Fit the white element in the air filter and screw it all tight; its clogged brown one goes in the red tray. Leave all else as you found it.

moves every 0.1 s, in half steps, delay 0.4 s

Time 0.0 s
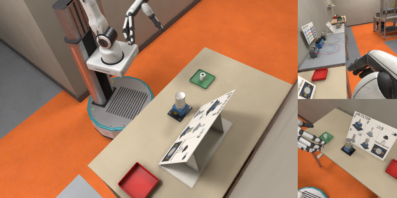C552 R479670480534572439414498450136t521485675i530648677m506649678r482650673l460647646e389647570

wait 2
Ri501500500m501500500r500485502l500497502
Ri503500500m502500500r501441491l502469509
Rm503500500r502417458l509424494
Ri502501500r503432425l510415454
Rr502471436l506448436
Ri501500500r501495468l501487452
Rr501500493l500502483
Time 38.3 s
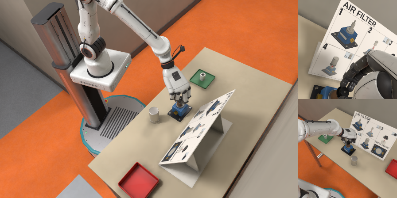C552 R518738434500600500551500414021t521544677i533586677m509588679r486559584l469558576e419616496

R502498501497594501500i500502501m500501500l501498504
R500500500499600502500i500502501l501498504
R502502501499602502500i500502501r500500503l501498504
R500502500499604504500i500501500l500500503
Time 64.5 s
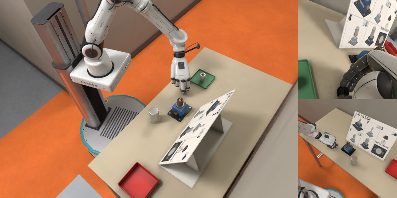C552 R527766475500600500504500400017t522548677i534587678m508586677r485561579l469559572e449628506

R498434499499502497500t500491500i500509500m500510501r500499502l500499502
R498420499499506494500t500488500i500510500m500511501r501497509l501497508
R496414499497512491500m500507500r501498506l500498506
R494410498491520485500l502497505
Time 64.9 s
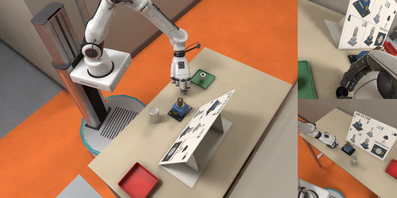C552 R527763475500600499503499400023t522545677i533590678m508590677r485561579l469559572e447627506

R492410487489524481500r500500503l501498504
R487416472490526479500
R481438449491526477500
R476460427492526476500r499500503l501501502
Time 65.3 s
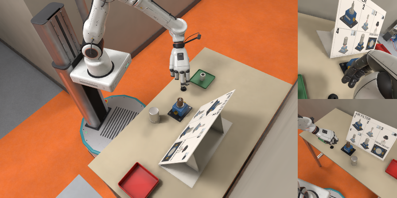C552 R527747475505600497497497400044t522534677i533600678m508600678r486558586l469556579e439623506

R474482416494524477500
R471494409494526477500r500500503l500501502
R470500411493526474500r500499502
R472502412493524474500r500499502
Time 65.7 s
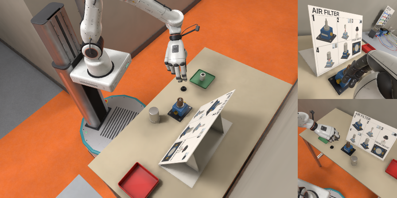C552 R525731467521597488477493403045t522533677i533600678m508600678r486558589l470554582e428618506

R475514419495522478500
R479532431496518481500
R483548453497512486500
R490552479
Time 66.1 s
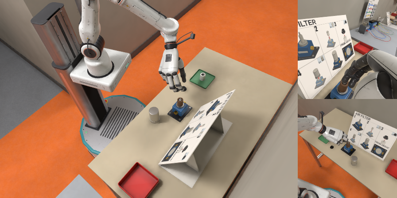C552 R520730447536591480459496409045t522533677i533600678m508600678r486557593l469555585e423617503

R496548495
R498538499t500501500i500499500
R497524501t500507500i500494500m500494500
R497512501t500512500i500488500m500489500
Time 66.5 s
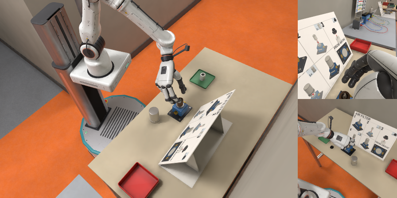C552 R517737434544586475449501414045t522533677i533600678m508600678r486557594l469556585e425617499

Rt499512500i500488500m500488500
Rt500502500i500498500m500499500
Rt500503498i500501499m500501499r500500498l501500498
Rt501507497i500500498m500499498r500500496l501501496
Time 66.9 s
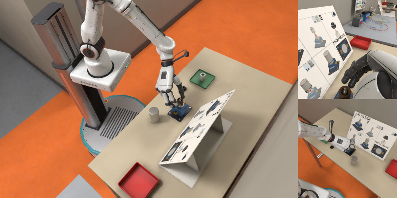C552 R517745434544586474449500414033t522539677i533594678m508594678r486557594l469556585e431619498

R498500499t501508498i500498499r500500496
Rt500509498i500497499m500497499r500500496l501501496
Rr500500496l501501497
Ri499497500r500501496l501501497
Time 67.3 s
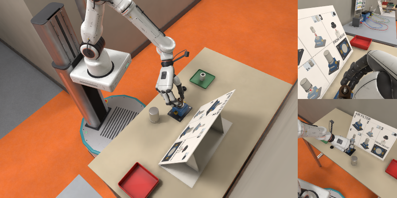C552 R517745434544586474449500414027t522542676i533590677m508591677r486557592l470556583e431619498

Rr500501496l500501497
R497484498r500501496l500501497
R497460498t501508498r500501496l500501497
R497434498r500501496l500501497
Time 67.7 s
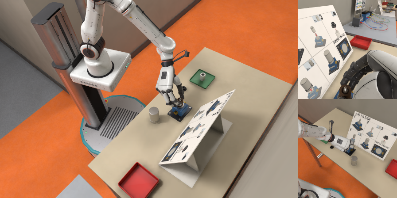C552 R517745434544586474449500414025t522543676i534589677m509590677r486557587l470557579e431620498

R497418498l500501497
R487422480t501509498i500497499m500497499r499502498
R473442454i500496499
R459468427500504500500r499502499
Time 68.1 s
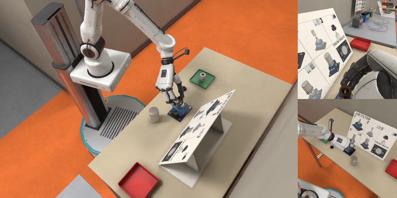C552 R517738434544586474449500414025t522543676i533589678m509590677r486559582l469559574e426618499

R454488414502510501500
R450502409502514501500
R450504409501518503500
R450504412501522503500
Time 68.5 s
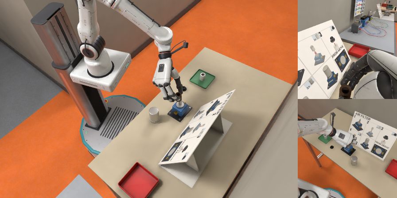C552 R513726427544586474449500414024t522544676i534589678m509590677r486560580l469560572e418615500

R450504412501522503500
R451504410501522503500
R451504410501522503500
R451504410499522502500
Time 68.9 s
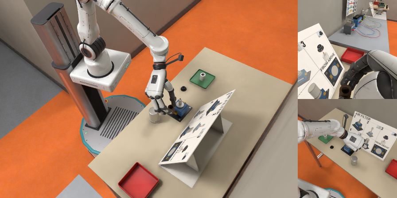C552 R501726405539588471438501421024t522544676i534589678m509590677r485561579l469560572e418616495

R450504412499522502500
R450504412499522502500
R451504410498522503500
R451504410496522502500
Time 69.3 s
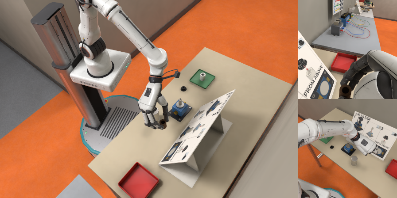C552 R492727388533589468428502430024t522544676i534589678m509590677r485561579l469560572e421618489

R452506413497522501500
R450508412497522501500
R452510413497520501500
R455522415497520501500
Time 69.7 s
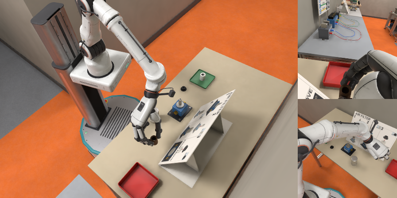C552 R481728368527589464418501442024t522544676i534589678m509590677r485561579l469560572e426621479

R456540421496522499500
R465562436494518501500
R473578454496512502500
R484584473
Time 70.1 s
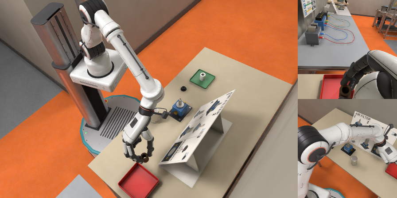C552 R470731348521589460411501455024t522544676i534589678m509590677r485561579l469560572e429627467

R492580490
R498564499
R501550503
R501534503498500499500
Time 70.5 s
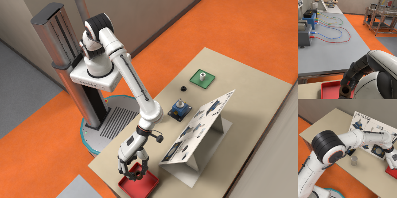C552 R463748334515589457406500466024t522544676i534589678m509590677r485561579l469560572e434640452

R499526504
R499514504
hold
hold
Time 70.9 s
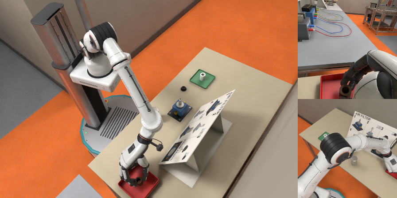C552 R463759334515589457406500466024t522544676i534589678m509590677r485561579l469560572e436645448

Rt500507499i499495499m500497500
Rt500503500i500498500m500499500
Rt500500499i500501500m500500499
R499502502500502500500t500499500m500501500
R499500502t500498500i500502500m500502500
Rt500498500i500502500m500503500
R501490503t500497500i500503500m500503500
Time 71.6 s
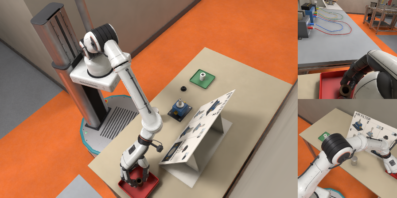C552 R463761334516588456406500466025t522543676i534590678m509591677r485561579l469560572e437646447

R499466502t500493500i500507500m500506500r500497504l500499502
R499438502t500497500i500504500m500502501r500497509l501497507
R501414506t500493500i500507500m500506501r500497509l501498505
R506404513t499494501i500506500m500506501r500500504l501498507
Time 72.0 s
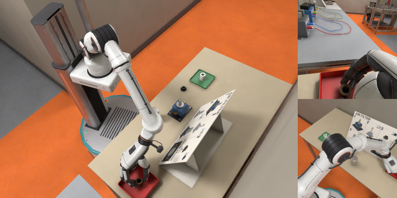C552 R463761334515588456406500467031t522540676i534592678m509594677r485561579l469560572e437646447

R516404527502494501500r500500503l501499506
R525410543503488502500t500497500r500500503
R535432564503486502500
R546452579503482502500r500500503l500500501
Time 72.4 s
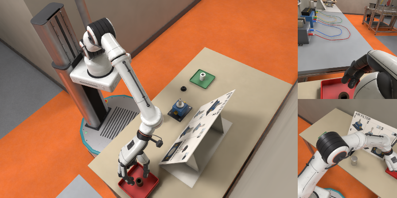C552 R463748334515588456406500467043t522534676i534599678m509599678r486557588l469557578e435641451

R550476588503480502500
R551490589504480501500r500500502
R550498591504480501500
R550500591504480501500
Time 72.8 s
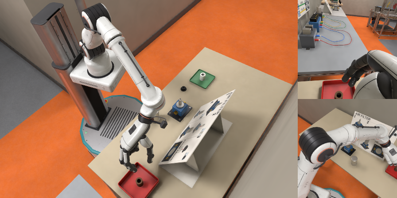C552 R471730348519589459410499457051t521530676i534603678m509603678r486557592l470556584e431629465

R554500593504480501500
R552500592504480501500
R552500592504478501500
R554500593503478499500
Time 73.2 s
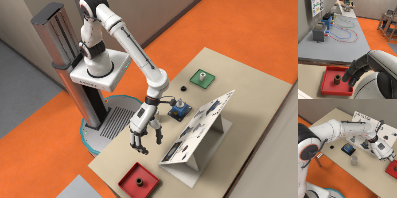C552 R481729365523590464416499445051t522530676i534603678m509603678r486557594l469556584e429625473

R553500590503480499500
R552500592503478499500
R553500590504478498500
R553500590504480498500
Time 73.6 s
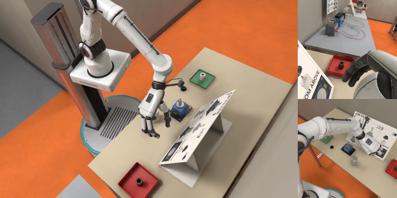C552 R493729385527591469425499433051t522530676i534603678m509603678r486557594l469556584e427621483

R552500592503478499500
R551500589503478499500
R553500590502478497500
R551500589502480497500
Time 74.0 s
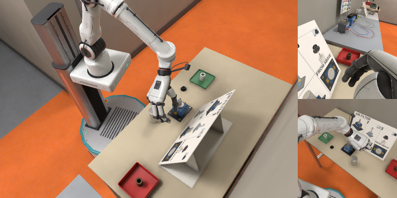C552 R505729405532591474436500423051t522530676i534603678m509603678r486557594l469556584e425618490

R552500592502478497500
R553500590502478497500
R553500590502478497500
R554500589501478496500
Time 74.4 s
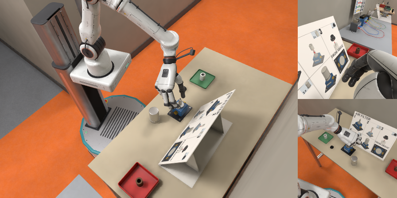C552 R517729424536591479449500414051t522530676i534603678m509603678r486557594l469556584e425617496

R554500589501478496500
R553500590501478496500
R551500589501480496500
R552502587502480494500
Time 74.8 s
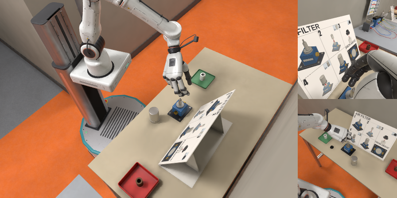C552 R529729444540590484462501407051t522530676i534603678m509603678r486557594l469556584e425617500

R554504589500478493500
R550510588499478494500
R549526585501482496500
R544546575501488496500
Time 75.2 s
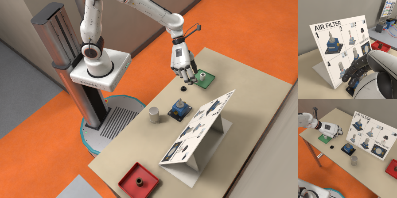C552 R542729467545589490478500402051t522530676i534603678m509603678r486557594l469556584e430618505

R535564556
R521574538501496498500
R510572518
R502562508
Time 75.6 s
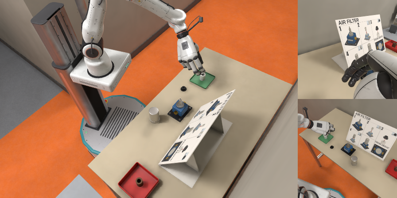C552 R552733483548587495490500401051t522530676i534603678m509603678r486557594l469556584e434621509

R499534502
R497512498
hold
hold
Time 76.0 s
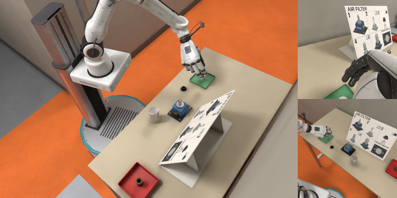C552 R557748491549587495492499400051t522530676i534603678m509603678r486557594l469556584e446627513

R497512501
R497526501
R497530501
R497526501t500502500i500497500m500497500
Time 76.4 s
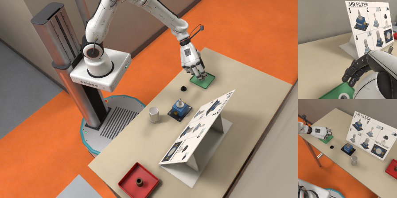C552 R557752491549587496492500400051t522530676i534603678m509603678r486557594l469556584e449629514

R496524499i500499500m500498499l501500500
R498520499t500506499i499497499m500497499r500500497l501500498
R498514499t500504500i500496500m500495500r500500501l501500500
Rt500508500i500490500m500490500r500500501
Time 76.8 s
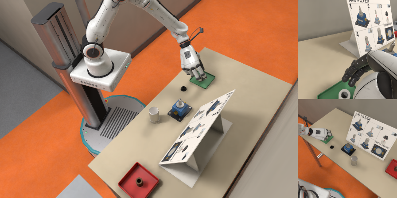C552 R557758492549587496492500400050t522530676i534602678m509602678r486557594l469556584e452631515

R497500498t500509501i500490501m500489501
Rt500510500i500489500m500490500l500500501
Rt500508500i500495500m500495500
Rt500501499i500499499m500499499
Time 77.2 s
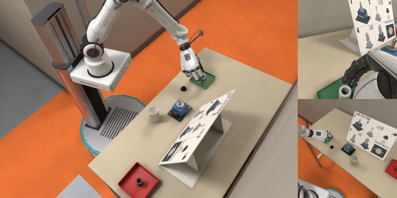C552 R557761492549587496492500400041t522535676i534598678m509597678r486557593l470556584e454633515

Rt500505498i499499499m500497498r500500498l500500498
Rt500508497i499496498m500495497r500500496l501500496
Rt500509498m500495498r500500496l501501496
Rt500509498m500495498r500500496l501501496
